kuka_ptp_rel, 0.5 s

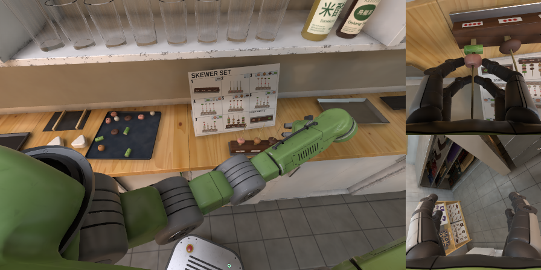R joints 47 -21 62 79 87 126 -10, 215 -616 100, -44 -61 -66, -1 74 -67, 126, tips 18 -74 147, 18 74 147, -18 74 147, -18 -74 147. L joints -44 46 24 36 118 104 112, 647 -186 111, 56 13 -82, -23 97 1, 27, tips 18 21 146, 18 -22 147, -18 -7 142, -18 8 142. Torso joints 674. Base. Head 19 52. Camera 104 22 663, 58 21 -79, 33 -94 0

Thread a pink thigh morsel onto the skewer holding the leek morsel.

L: PTP_REL {A1 -0.03, A2 -0.01, A3 -0.81, A4 -0.04, A5 0.42, A6 -1.00, A7 0.90}
L: GRIP(35.2)
L: SET_thumb({thumb_x 0.0, thumb_y 10.6, thumb_z 0.9})
L: SET_index({index_x 0.5, index_y -13.7, index_z 2.2})
L: SET_middle({middle_x 0.0, middle_y -7.7, middle_z 1.3})
L: SET_ring({ring_x 0.0, ring_y 7.4, ring_z 1.5})
